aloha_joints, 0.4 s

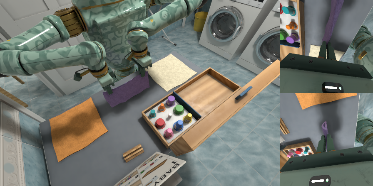R joints 111 62 -102 134 -120 101 -50, 371 -242 956, 1 1 -100, -100 0 -1, 7. L joints 112 2 -101 102 127 -93 36, 378 -59 956, 1 1 -100, -100 -1 -1, 5. Torso joints 285. Base. Camera 771 -290 1422, -52 27 -81, 56 83 -8
[1.951, 0.036, -1.766, 1.786, 2.221, -1.616, 0.632, 0.04, 1.936, 1.081, -1.788, 2.340, -2.093, 1.770, -0.873, 0.06, 0.285, 0.000, 0.000, 0.000]

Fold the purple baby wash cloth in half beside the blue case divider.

[1.950, 0.037, -1.766, 1.786, 2.221, -1.616, 0.630, 0.02, 1.936, 1.079, -1.788, 2.338, -2.093, 1.770, -0.873, 0.07, 0.285, -0.006, 0.058, 0.000]
